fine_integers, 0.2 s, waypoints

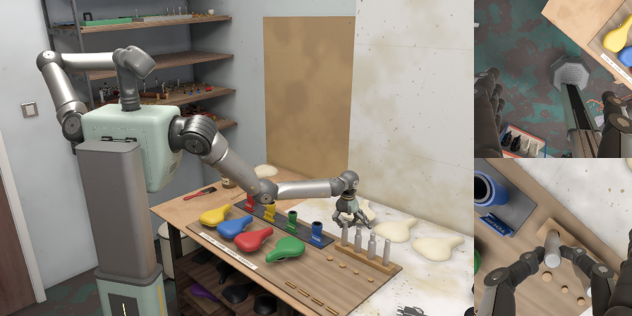R 434 -721 136, 17 2 -98, 22 -98 1, 14, tips 0 -17 144, 23 95 135, 0 14 146, -23 95 135. L 451 261 537, 0 0 -100, 0 -100 0, 126, tips 0 76 145, 23 -74 147, 0 -74 147, -23 -74 147. Base. Camera -1139 -769 1059, 88 29 -36, 29 -95 -5
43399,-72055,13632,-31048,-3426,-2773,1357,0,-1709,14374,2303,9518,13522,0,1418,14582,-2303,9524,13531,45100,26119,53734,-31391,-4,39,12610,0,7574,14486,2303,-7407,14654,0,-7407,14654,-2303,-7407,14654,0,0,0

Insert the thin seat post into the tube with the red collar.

43392,-72056,13680,-31051,-3425,-2775,0,0,777,13051,2303,8821,13970,0,-2363,12209,-2303,8829,13977,45089,26124,53737,-31399,-7,24,12610,0,7575,14485,2303,-7409,14653,0,-7409,14653,-2303,-7409,14653,-17,9,2
